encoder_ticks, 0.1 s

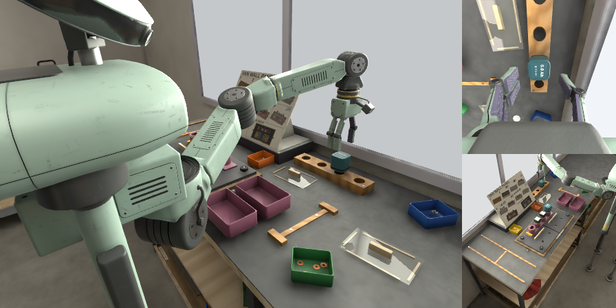R joints -37 110 88 60 73 102 66, 847 64 145, 0 1 -100, 100 -1 0, 74. Torso joints 583. Base. Camera 96 -447 514, 48 77 -42, 83 -55 -7
1623,3303,3049,2727,2883,3210,2800,74,583,0,0,2048

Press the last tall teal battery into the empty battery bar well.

1620,3303,3048,2731,2882,3208,2799,74,583,0,0,2048
